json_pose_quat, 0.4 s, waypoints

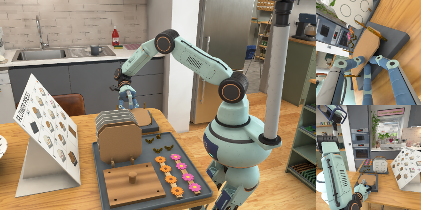R 424 -176 990, 1 91 -41, 2 -41 -91, 13, tips 0 -19 147, 12 5 145, -11 3 145. Base. Camera 654 996 1545, -28 -87 -40, -96 29 2
{"arm": {"position": [0.424, -0.176, 0.990], "rotation": [0.543, -0.839, -0.006, -0.010], "gripper": 0.013, "thumb": [0.000, -0.019, 0.147], "index": [0.012, 0.005, 0.145], "middle": [-0.011, 0.003, 0.145]}, "base": [0.000, 0.000, 0.000]}

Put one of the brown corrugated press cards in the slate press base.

{"arm": {"position": [0.424, -0.196, 0.996], "rotation": [0.544, -0.839, -0.005, -0.011], "gripper": 0.025, "thumb": [0.000, -0.016, 0.147], "index": [0.018, 0.013, 0.147], "middle": [-0.019, 0.014, 0.147]}}
